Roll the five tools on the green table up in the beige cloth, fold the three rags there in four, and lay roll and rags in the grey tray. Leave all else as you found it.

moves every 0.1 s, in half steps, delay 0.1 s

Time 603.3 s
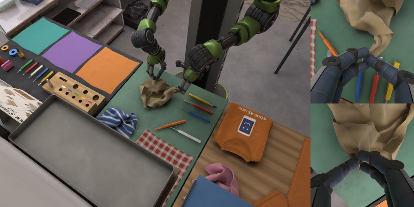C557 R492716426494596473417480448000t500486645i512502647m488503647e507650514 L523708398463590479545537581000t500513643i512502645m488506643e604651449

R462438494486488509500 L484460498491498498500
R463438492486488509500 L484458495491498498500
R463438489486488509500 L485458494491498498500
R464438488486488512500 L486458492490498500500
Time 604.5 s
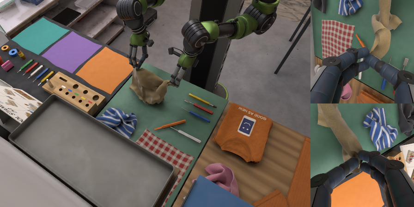C557 R472684416481582446434449445000t500486645i512502647m488503647e509650512 L514685390459581458540557571000t500513643i512502645m488506643e601651446

R473440477484492515500 L486446479485498506500
R475440481482494517500 L486444479482498507500
R479440481482496517500 L489444482481498508500
R480438483482496514500 L490442483483500510500
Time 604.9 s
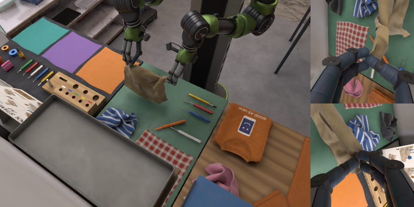C557 R467673412477574437441438448000t500486645i512502647m488503647e508651510 L511675386456575450537566566000t500513643i512502645m488506643e599651445

R482438484485496514500 L492440484483500510500
R484438485486496512500 L492438484483500510500
R487438488488496513500 L492438487483500510500
R489442492486496512500 L494440488484500508500
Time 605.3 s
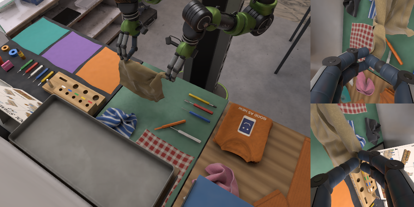C557 R464663409473567431448429453000t500486645i512502647m488503647e507651507 L510665383452567443533574559000t500513643i512502645m488506643e598651444

R494458495 L496456495488500506500
hold
R500492500499500502500
hold
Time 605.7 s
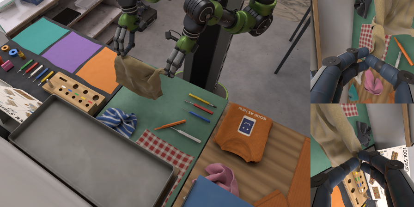C557 R463657408472563428451426455000t500486645i512502647m488503647e507651507 L509659382450562440531578555000t500513643i512502645m488506643e597651444

hold
hold
hold
hold
hold
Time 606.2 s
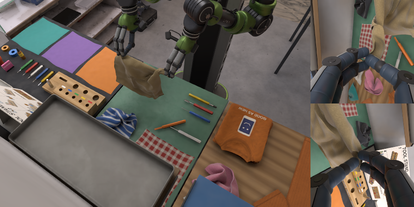C557 R463657408471563428451426455000t500486645i512502647m488503647e507651507 L509659382450562440531578555000t500513643i512502645m488506643e597651444

hold
hold
hold
hold
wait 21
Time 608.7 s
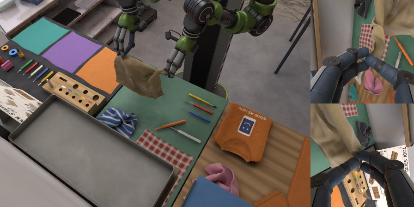C557 R463657408471563428451426455000t500486645i512502647m488503647e507651507 L509659382450562440531578555000t500513643i512502645m488506643e597651444

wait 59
L503498500
Lt500496499i500502498m500498500
L506498499t500506501i500486501m500482503
L508500499502500501500t500514503i500473502m500474503
R506498499 L518502496503502502500t500516503i500472502m500470503
